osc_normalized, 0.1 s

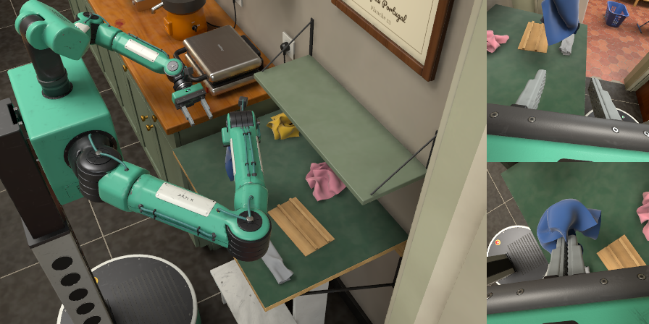R 510 -125 298, 17 47 -87, 94 -34 0, 3. L 471 116 235, 4 -91 -40, -100 -4 0, 59. Base. Camera 25 -1251 1504, 28 63 -72, 89 -45 -5

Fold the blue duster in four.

[0.009, 0.001, 0.008, -0.013, 0.007, 0.096, 0.97, 0.004, -0.018, -0.005, -0.013, 0.007, 0.000, -0.07, 0.000, 0.000, 0.000]
